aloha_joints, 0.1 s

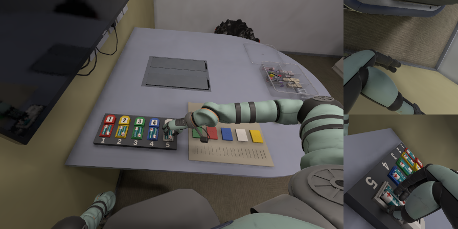R joints 51 68 -71 118 -116 25 162, 411 -125 789, 10 19 -98, 33 92 22, 19, tips 12 23 104, 17 57 106, 3 54 105. L joints 24 1 -1 11 11 -89 1, 109 304 469, -79 60 -5, 8 19 98, 81, tips 13 10 103, 18 -89 104, 3 -90 105. Torso joints 214. Base. Head -17 46. Camera 151 -25 1326, 54 -21 -81, -29 -96 5
[0.427, 0.015, -0.017, 0.191, 0.186, -1.549, 0.020, 1.00, 0.013, 0.010, 0.103, 0.018, -0.089, 0.104, 0.003, -0.090, 0.105, 0.895, 1.184, -1.242, 2.060, -2.029, 0.435, 2.836, 0.24, 0.012, 0.023, 0.104, 0.017, 0.057, 0.106, 0.003, 0.054, 0.105, 0.214, 0.000, 0.000, 0.000, -0.300, 0.799]

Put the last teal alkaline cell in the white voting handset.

[0.427, 0.016, -0.017, 0.191, 0.186, -1.549, 0.020, 1.00, 0.013, 0.010, 0.103, 0.018, -0.089, 0.104, 0.003, -0.090, 0.105, 0.913, 1.186, -1.236, 2.048, -1.913, 0.474, 2.694, 0.22, 0.012, 0.024, 0.104, 0.017, 0.054, 0.106, 0.003, 0.054, 0.106, 0.214, 0.000, 0.000, 0.000, -0.299, 0.799]
